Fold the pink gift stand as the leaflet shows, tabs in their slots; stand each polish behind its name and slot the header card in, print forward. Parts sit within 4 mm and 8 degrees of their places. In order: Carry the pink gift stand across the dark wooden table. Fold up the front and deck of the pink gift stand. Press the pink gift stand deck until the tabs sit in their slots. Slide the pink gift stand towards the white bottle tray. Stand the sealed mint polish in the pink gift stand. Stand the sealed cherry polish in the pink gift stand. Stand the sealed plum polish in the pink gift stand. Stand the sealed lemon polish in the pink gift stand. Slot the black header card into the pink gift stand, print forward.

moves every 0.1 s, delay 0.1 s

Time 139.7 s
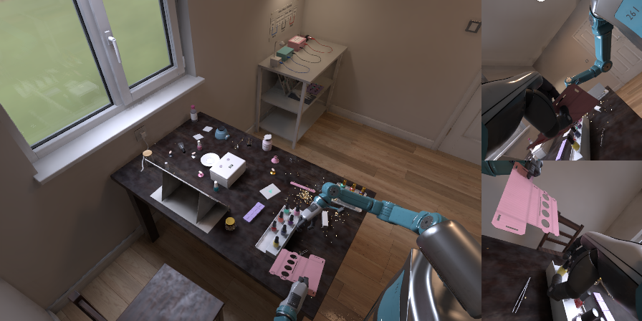C545 R573791423479591464416464459022t516521607i517572607m506544574e669773436 L556764353531571564466571438000t519465606i520452608m507454563e575781267

R511512492495492516500 L503513507500499502500
R511514491495492516500 L503512507
R511515489495492516500 L503512507501499501500
R510516487495492517500 L503513507
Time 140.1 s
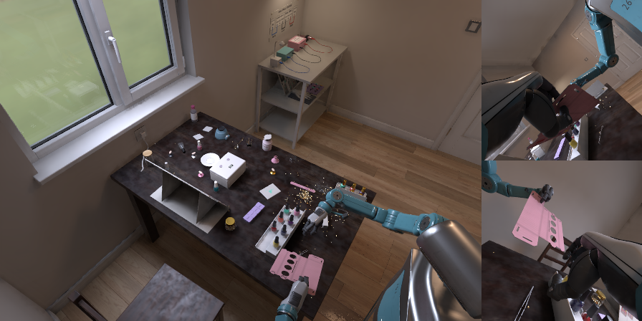C545 R577796419462580453433442454022t516521607i517572607m506544574e674780428 L557770356529571564465570438000t519465606i520452608m507454563e577783267

R509517486495492517500 L503512506501499501500
R508519486495492516500 L501507504
R508520486495492516500
R507519485495492516500
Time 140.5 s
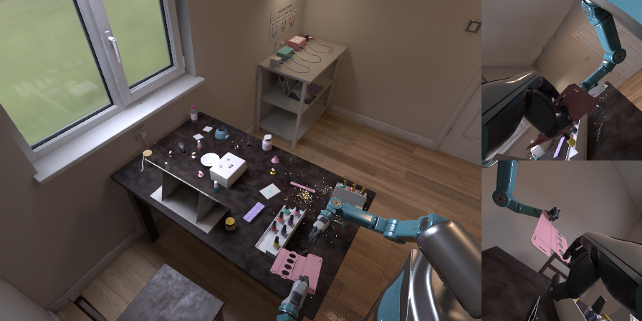C545 R581802413450565443456424452022t516521607i517572607m506544574e673786419 L558774358527570566465571439000t519465606i520452608m507454563e580785268

R507517486496492515500
R504511491498495509500
R501504497499498503500
hold
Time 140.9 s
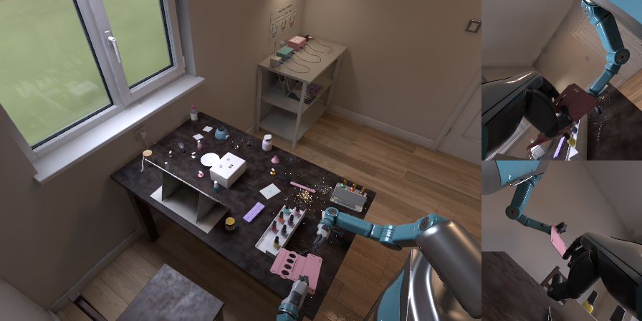C545 R583809407444550434477414454022t516521607i517572607m506544574e669788414 L558774359527570566465571439000t519465606i520452608m507454563e580785268

R500500500
hold
hold
hold
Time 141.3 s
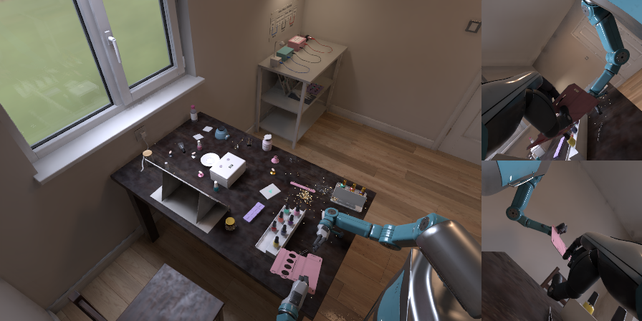C545 R583809407445550434478414454022t516521607i517572607m506544574e668788415 L558774358527570566465571439000t519465606i520452608m507454563e580785268

hold
hold
hold
hold
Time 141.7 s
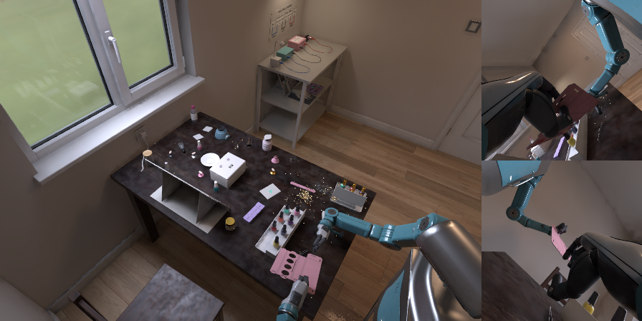C545 R583809407445550434477414454022t516521607i517572607m506544574e668788415 L558774358527570566465571439000t519465606i520452608m507454563e580785268

hold
hold
hold
hold
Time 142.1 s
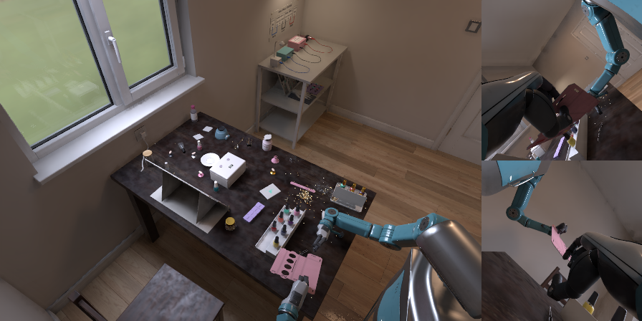C545 R583809407445550434477414454022t516521607i517572607m506544574e668788415 L558774358527570566465571439000t519465606i520452608m507454563e580785268

R495494490501500500500
R490487480
R488484476501500499500
R489485476501499499500 Lt498486493i503513488
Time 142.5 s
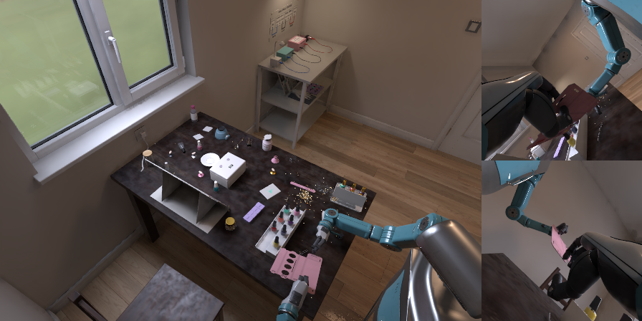C545 R581806403445551434477415453022t516521607i517572607m506544574e669789413 L558774359527570566465571439000t519465606i520452608m507454563e580785268

R489485476501499500500
R489485478502500500500
R493490486507500497500
R497496495512500494500
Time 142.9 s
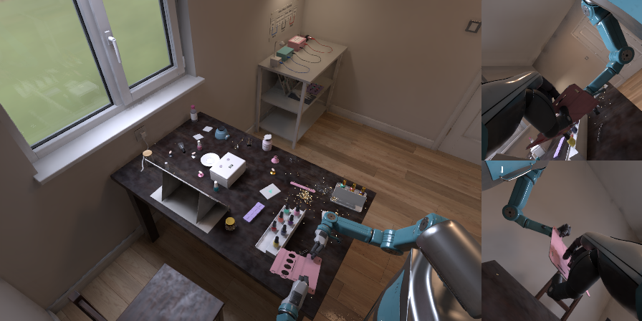C545 R576800393446553435477416451022t516521607i517572607m506544574e669791409 L558774359527570566465571439000t518465606i520452608m506454563e580785268

R499498499515500493500
R500497500516500493500
R501496501516500492500
R501496501516500492500t500501499
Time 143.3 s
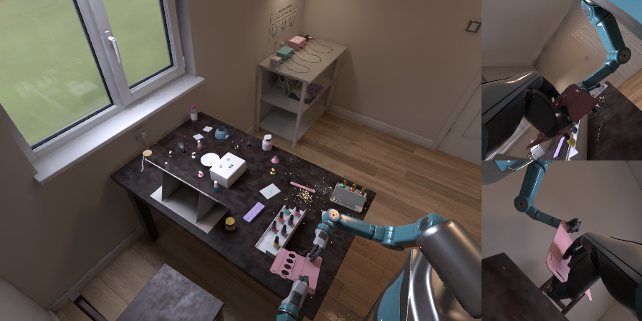C545 R576799392452571448469431435023t516521607i517572607m506544574e670788415 L558774359527570566465571439000t518465606i520452608m506454563e580785268

R500496501517500492500
R500496500517500492500
R500495500516500493500i499500501
R500495499516500493500
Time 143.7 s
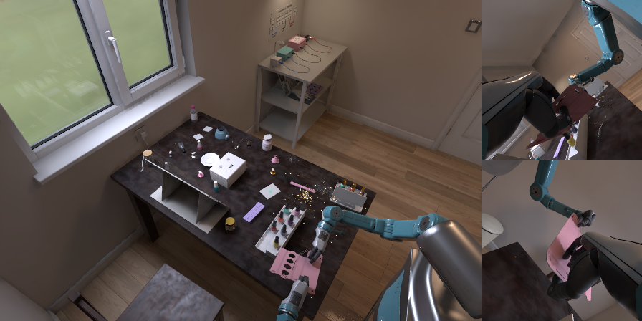C545 R576798393462586468462453420022t517521606i517572607m506544574e669784422 L558774358527570566465571439000t518465606i520452608m506454563e580785268

R499495498516500493500
R499495497514500493500
R499495498511500494500
R500497500507500496500
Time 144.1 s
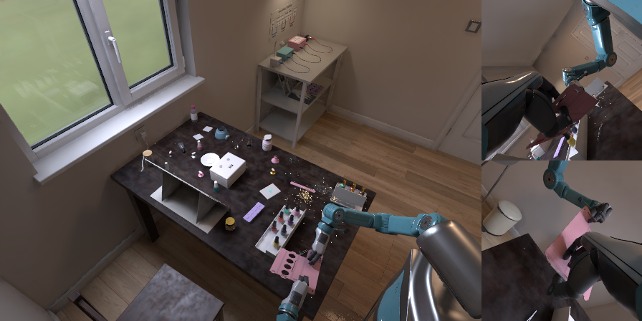C545 R576796393471595489458477412022t517521606i517572608m506544574e663780427 L558774358527570566465571439000t518465606i520453608m506454563e580785268

R506502512502500499500
R512504525498500502500 L501503500
R514496530498500504500 L501518500
R512487528500500506500 L500535500
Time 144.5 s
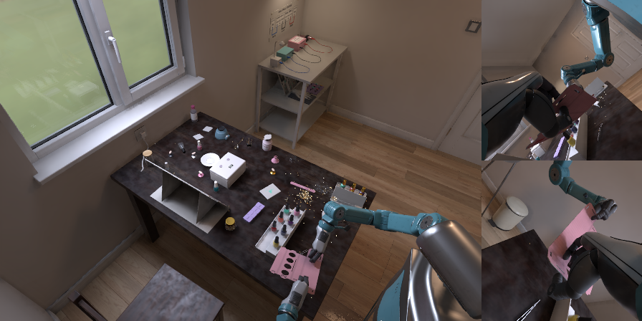C545 R579796399473596493457482411022t516521606i516572608m506544574e665778430 L558775358527570566465571439000t518465606i520452608m506454563e580785268

R507492518506501509500 L500543500
R502503508511502511500i500500499 L500544500
R499510501513502512500 L500542499
R498513499513502513500 L499541498
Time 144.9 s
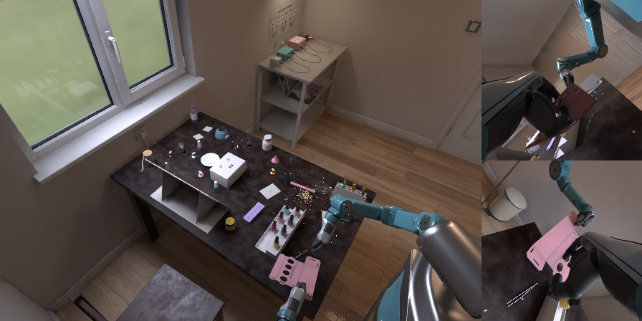C545 R582794407461592501458483411022t516522606i517572608m506544574e674776433 L558791359527570566465571439000t518465606i520452608m506454563e585788268

R498514498513502513500 L498538497
R498514498514502512500 L498534495
R497515498514502512500 L497531494
R497514497513502512500 L497529495
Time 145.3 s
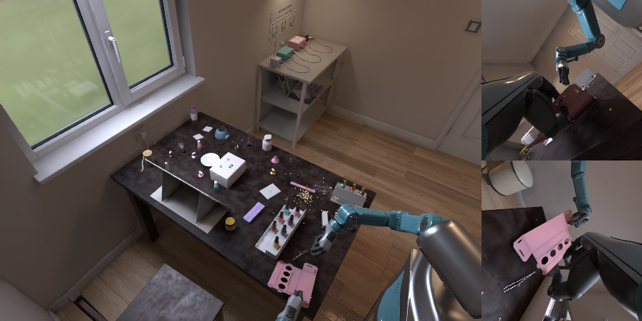C545 R580799407446581520458494410022t516522606i517572607m506544574e682779428 L557808357527570566465571439000t518465606i520452608m506454563e588789269

R499508498508501508500 L497527495
L498526495
L498523496
L498519497
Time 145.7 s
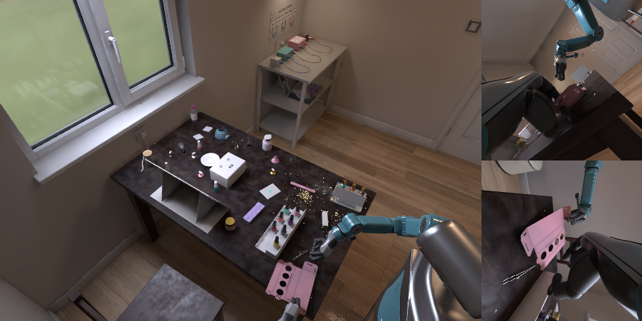C545 R579802407437572530457500410022t516522606i517572607m506544574e686781424 L556820355527570566465571439000t518465606i520452608m506454563e588789271

L499515498
L499511499
L500506500
L500502500t500486492i503513489
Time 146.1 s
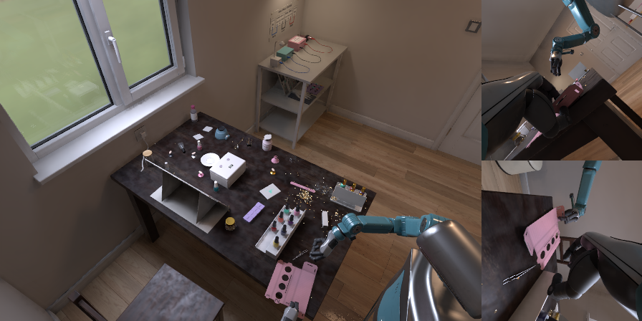C545 R579803407437572530457500410022t516522606i517572607m506544574e686781424 L556827354527570566465571439000t518465606i520452608m506454563e587789273

hold
hold
hold
hold
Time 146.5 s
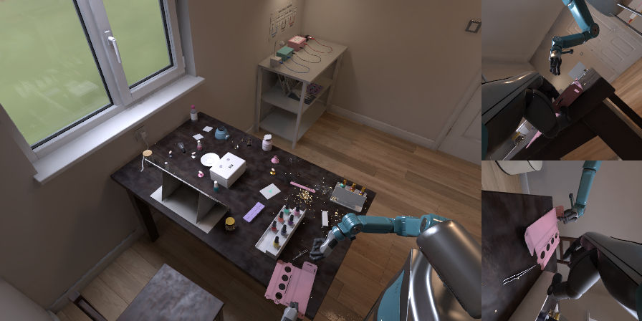C545 R579803407437572530457500410022t516522606i517572607m506544574e686781424 L556827354527570566465571439000t518465606i520453608m506454563e587789273

hold
hold
hold
hold
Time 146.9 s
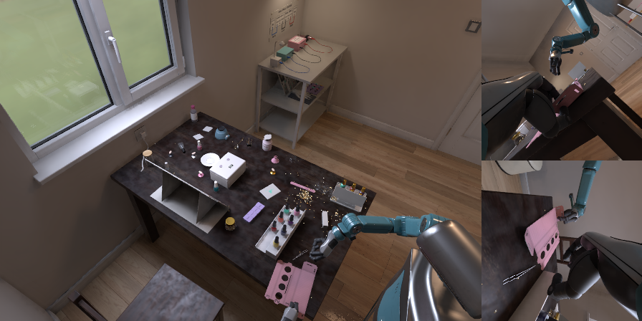C545 R579803407437572530457500410022t516522606i517572607m506544574e686781424 L556827354527570566465571439000t518465606i520453608m506454563e587789273

hold
hold
hold
hold
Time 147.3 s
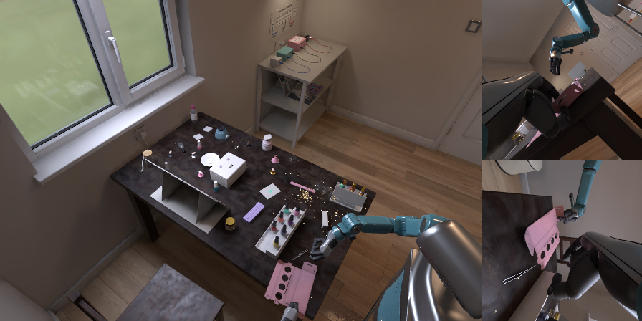C545 R579803407437572530457500410022t516522606i517572607m506544574e686781424 L556827354527570566465571439000t518465606i520453608m506454563e587789273

hold
hold
hold
hold
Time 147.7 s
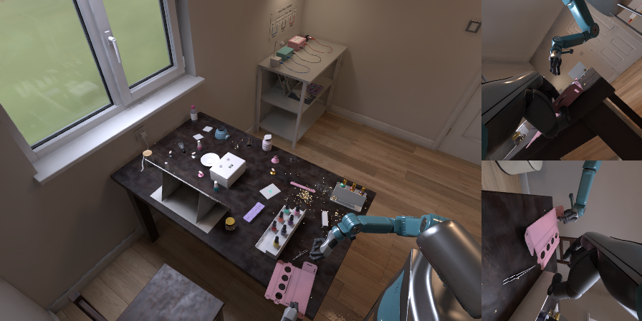C545 R579803407437572530457500410022t516522606i517572607m506544574e686781424 L556827354527570566465571439000t518465606i520453608m506454563e587789273

hold
Lt500490495i502509493
Lt500497499i501503498
Lt500501500i500499500m500500501
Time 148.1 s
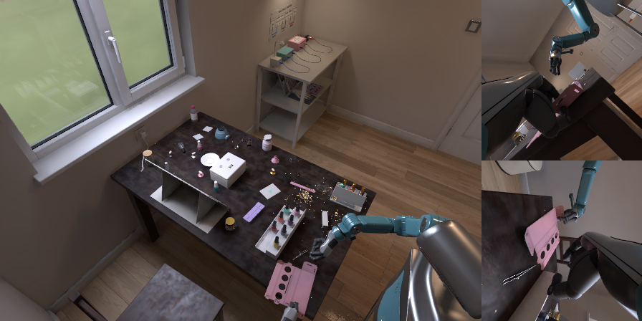C545 R579803407437572530457500410022t516522606i517572607m506544574e686781424 L556827354527570566465571439000t518465606i520452608m506454563e587789273

Lt500502500m500499500
Li499498500m500499500
Lt500503500i500498501m500500499
Lt500506500i499491501m500501501
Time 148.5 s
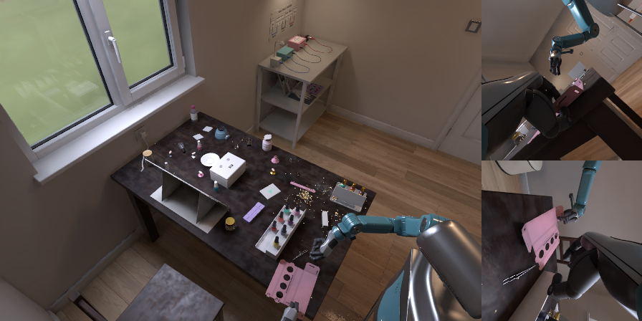C545 R579803407437572530457500410022t516522606i517572607m506544574e686781424 L556827354527570566465571439000t519467606i520451608m506454563e587789273

Lt499510500i498484500m500502506
Lt498513501i497480499m500502507
Lt497511501i498484499m500502508
Lt498505500
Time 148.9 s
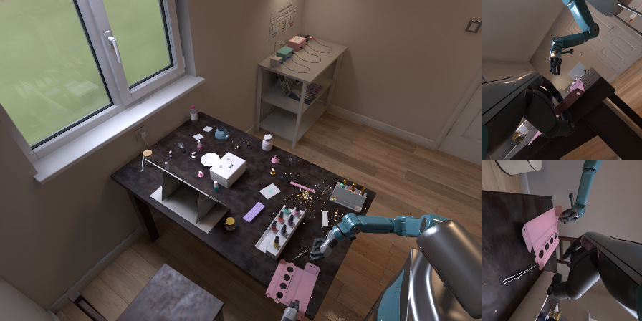C545 R579803407437572530457500410022t516522606i517572607m506544574e686781424 L556827354527570566465571439016t518477607i518436608m507456568e587789273

Lt499500499m500500504
Lt501497499
hold
Lt500498500
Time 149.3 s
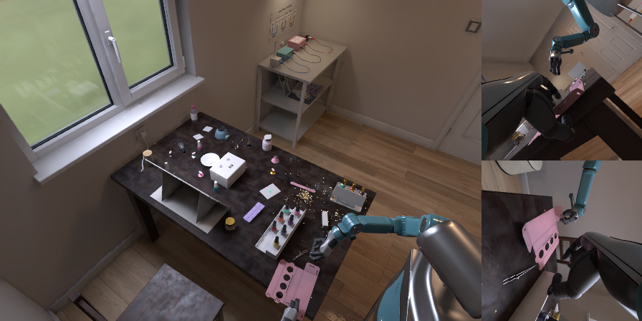C545 R579803407437572530457500410022t516522606i517572607m506544574e686781424 L556827354527570566465571439024t516481606i517427608m506456574e587789273

Lt500499500
hold
hold
L497500500
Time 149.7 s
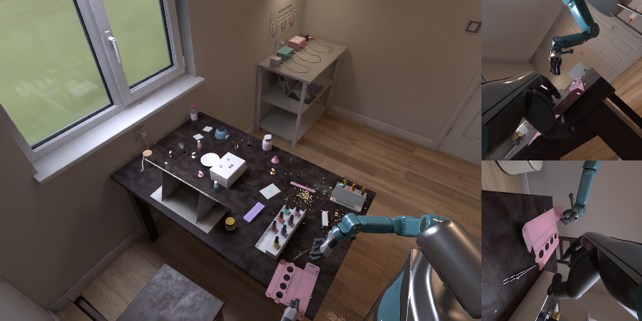C545 R579803407437572530457500410022t516522606i517572607m506544574e686781424 L556827354527570566465571439023t517479606i517427608m506456574e587789273

L488498501497498500500
L479496503495495500500
L475495503492492500500
R497501497 L477495503490489499500
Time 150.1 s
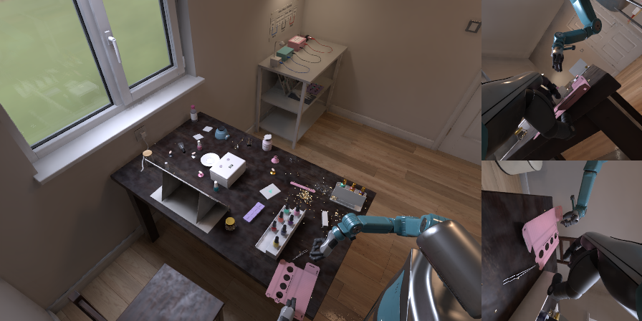C545 R579803407437572530457500410022t516522606i517572607m506544574e686781424 L551826355525573564467568435022t517479606i517427608m506456574e584787274

R488504485 L482495503488488499500
R479507473e475518479 L487496502488488499500
R475507467500499500500e471519475 L489496501488487499500
R475507466e471515475 L490496501488487499500
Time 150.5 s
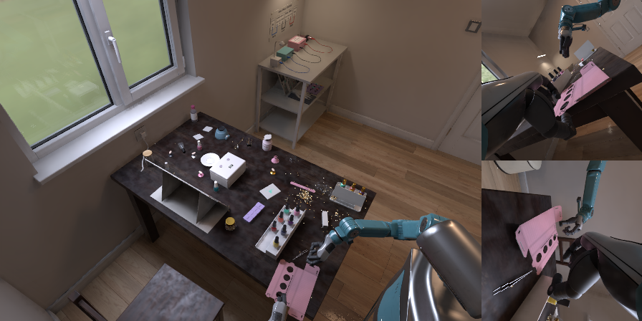C545 R574804401437572530457500410022t516522606i517572607m506544574e681785420 L543825355516583554480556420022t517479606i517427608m506456574e583787271

R476507466500499500500e472512476 L490496502488487499500
R476508468500499500500e474510476 L490497503488487499500
R477510471500499500500e476507478 L490498504488488499500
R479511474500499500500e479505480 L490498505488488500500
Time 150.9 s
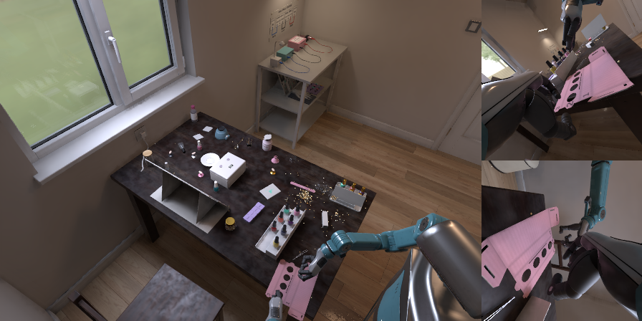C545 R563808387437572529458500409022t516522606i517572607m506544574e668791409 L538824356508591540497541409022t517479606i517427608m506456574e584787268

R481512477e483504482 L490499506487487500500
R483513480 L490501507487487499500
R484514483e486500493 L489502509488487499500
R485514485e485497501 L489503511488487499500
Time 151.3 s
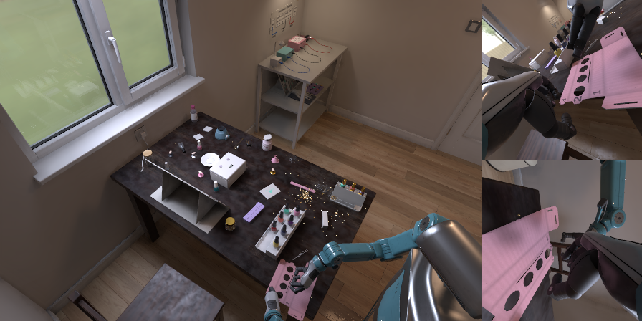C545 R555813377437572529459500409022t516522606i517572607m506544574e660792401 L533824358503597523515523404022t517479606i517427608m506456574e581786271

R485515486e485496503 L489504512488487499500
R487514488e486496502 L490505512488488499500e489492520
R493508493 L490505512487488499500e484488519
L490504511488488500500e485487518
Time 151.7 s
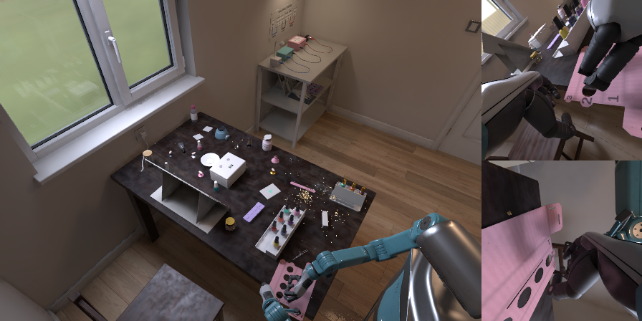C545 R548819371437572529459500409022t516522606i517572607m506544574e654791401 L529826362502600506533505406022t517479606i517427608m506456574e578784280

R500500500500499500500 L494502507493493500500
L498501502
hold
hold
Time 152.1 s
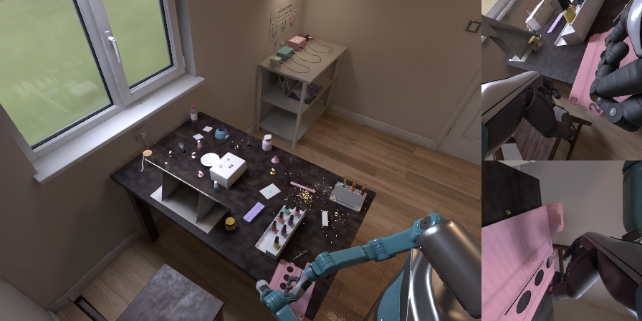C545 R548820370436572529459500409022t516522606i517572607m506544574e653791402 L526827364503600495543494410022t517479606i517427608m506456574e574780285

hold
hold
hold
hold
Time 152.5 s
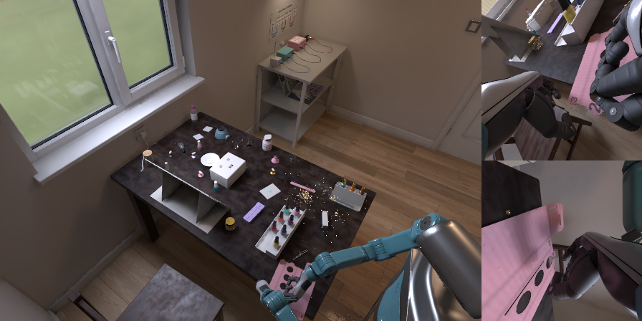C545 R548820370436572528459500409022t516522606i517572607m506544574e653791402 L526827364502600495543495410022t517479606i517427608m506456574e574780285

hold
hold
hold
hold
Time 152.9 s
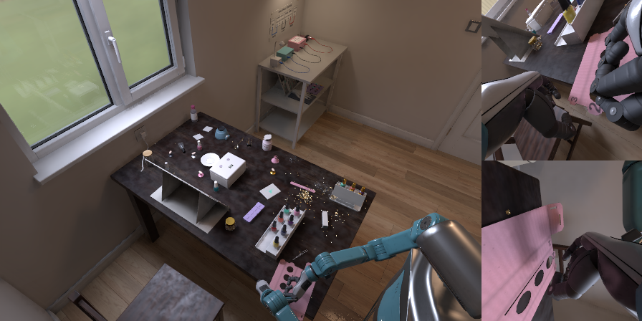C545 R548820370436572528459500409022t516522606i517572607m506544574e653791402 L526827364502600495543495410022t517479606i517427608m506456574e574780285

hold
hold
hold
R503511502500503500500e505501500 L502505502500503500500
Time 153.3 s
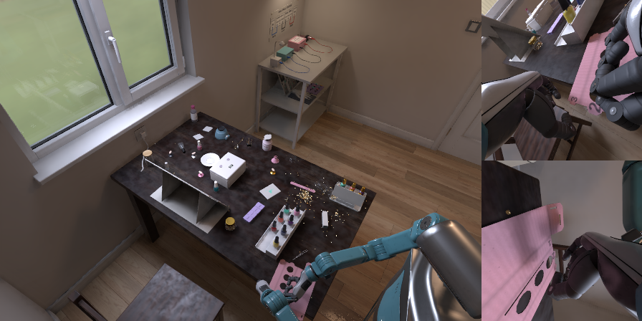C545 R548820370436572528459500409022t516522606i517572607m506544574e653791402 L526827364502600495543495410022t517479606i517427608m506456574e574780285

R505521504500506500500e508502501 L505511504500505500500
R504521504500505500500e506502500 L506513502500504500500
R501514502 L506512498
R500509500 L506508496
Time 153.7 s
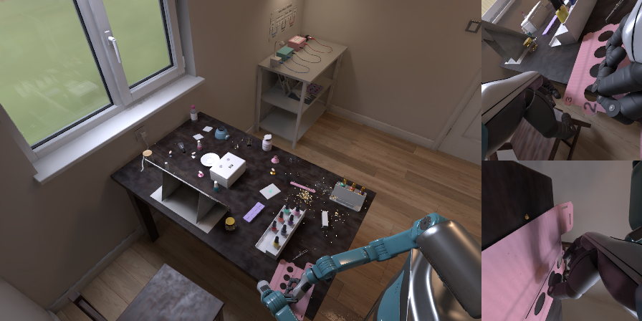C545 R549826372438572532454500411022t516522606i517572607m506544574e655792402 L527831365502600495539494408022t517479606i517427608m506456574e575780286

R500507499 L506505497
L505501498
Ri500501501 L503499498
Ri499501502 L501495499
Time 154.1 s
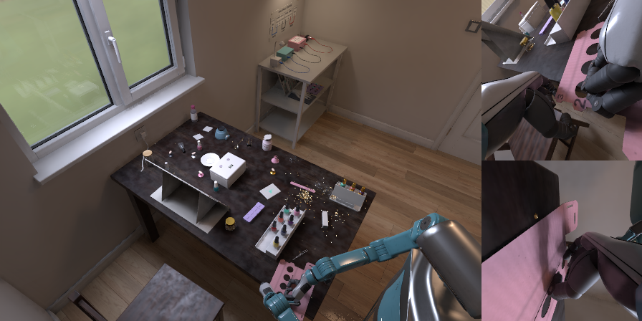C545 R549828372438572532454499411021t516522606i517572606m506544574e655792402 L530833364502600495539495408022t517479606i517427608m506456574e576782284

L501492500
Ri499502502 L502491500
Ri499503502 L503491500i500501500e496497494
L504492500
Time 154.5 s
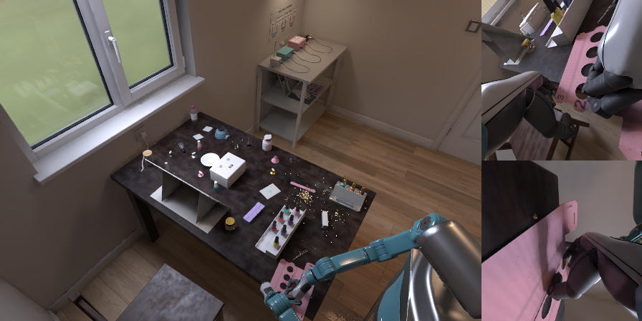C545 R549828371438572532454499411021t516522606i517571607m506544574e655792402 L531830364502600495539495408023t517479606i517427608m506456574e576782283

Ri499503503 L504492500
Ri499504503 L506494499i500501499
L506495498i500502499
L506496498
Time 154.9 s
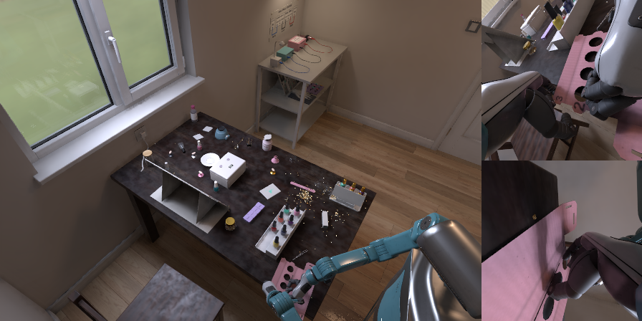C545 R549828371438572531454499411021t516522606i517571607m506544574e655791402 L533827363502600495539494408023t517479606i517427608m506456574e575782281

Ri499505503 L506497498
L507498497500501500500
Ri499506503 L508500497i500504498
L508501497m499501500
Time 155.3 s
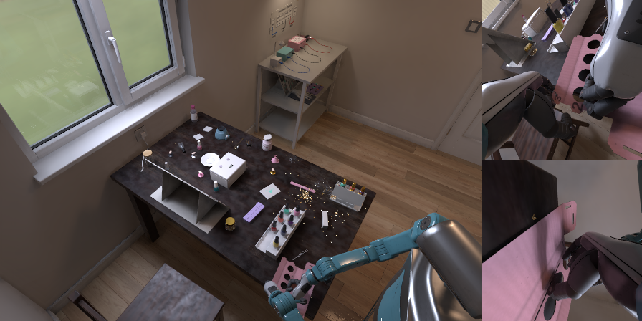C545 R549827371438572531454499411021t516522606i517571607m506544574e656791402 L534825362501600495539495408024t517479606i516425609m507456574e576782280

Ri499506504 L509501497i501506497
Ri498507504 L511502496
L512504496i501507497
Ri498508505 L513506496i501508497
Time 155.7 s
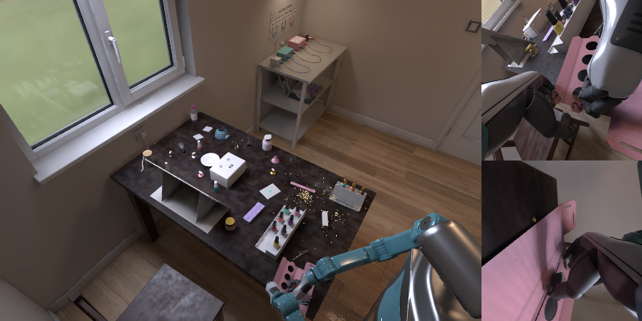C545 R549828371438572531454499411021t516522606i517571606m506544574e656791402 L536824361501600496540496408024t517479606i516424609m506456574e577783278

Ri498509506 L514507497i502509496
Rt500499501 L514508497i502510496
Ri498510506 L514509498i502511495
Ri499506503 L511508499i502511495
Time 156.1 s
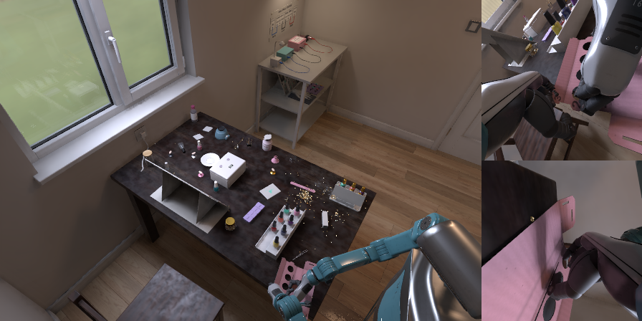C545 R550827371438572531455499411022t516522605i516574609m506544574e656791402 L538825359501600495540495409024t517479606i516424609m506457573e578784276

Rt500500502i499507502 L510507500i502512494m501500502
Rt501507499i501495498m500500498 L509506500
Rt502514496i502488495m500500497 L506504500m501499503
Rt502516495i503485494m500500497 L506504500i502510494
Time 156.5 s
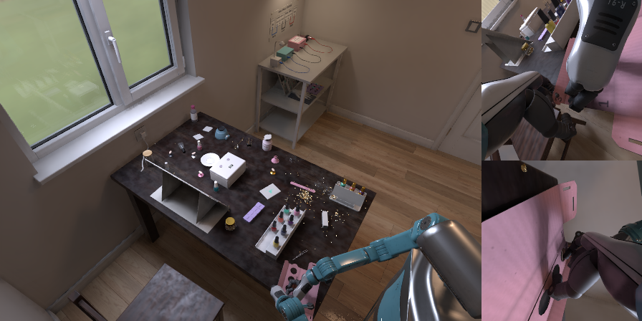C545 R550828371438572531454499411022t516523606i516576610m506544574e656791402 L540827359502600495540495408022t517479606i516427608m506458573e580785275

Rt501509498i502489495m500500497
Rt500501501i500497500m500500497 L500497500m499498503
Rt500501502i499503502m500500497 L497493502
R499499502t501498503i499505503m500500497 L494491504i501507495
